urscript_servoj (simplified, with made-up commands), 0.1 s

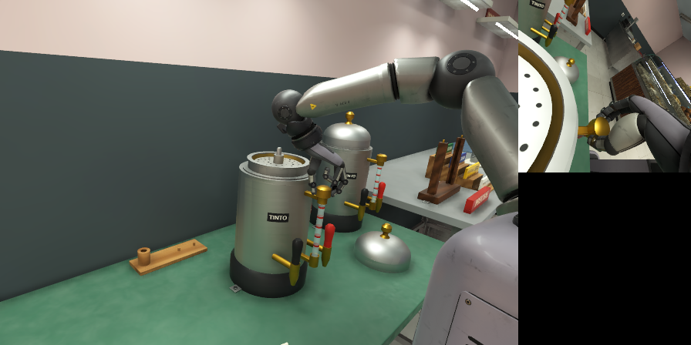R joints 138 15 36 83 128 104 -25, 479 -159 288, 0 0 -100, -49 -87 0, 26, tips 12 19 105, 20 57 106, 5 58 105, -8 36 47. Torso joints 697. Base. Camera -14 345 525, 80 -53 -29, -53 -84 7
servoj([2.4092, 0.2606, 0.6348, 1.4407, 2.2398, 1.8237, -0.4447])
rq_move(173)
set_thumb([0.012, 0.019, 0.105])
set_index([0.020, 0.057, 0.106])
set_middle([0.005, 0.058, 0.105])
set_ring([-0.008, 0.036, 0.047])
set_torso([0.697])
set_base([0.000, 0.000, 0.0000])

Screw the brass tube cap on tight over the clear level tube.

servoj([2.3256, 0.2256, 0.5378, 1.2071, 2.5609, 1.9376, -0.0372])
rq_move(221)
set_thumb([0.014, 0.039, 0.100])
set_index([0.019, 0.049, 0.103])
set_middle([0.005, 0.051, 0.103])
set_torso([0.698])
set_base([0.000, 0.000, -0.0001])
